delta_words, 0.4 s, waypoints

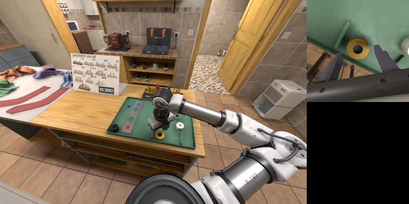R 34 470 294, 0 100 1, 83 -1 55, 67. Base. Camera 1380, 0 67 74, 100 0 0

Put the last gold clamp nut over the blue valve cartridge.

R right 1 down 27 near 1 ccw 4 close 8 B500500500
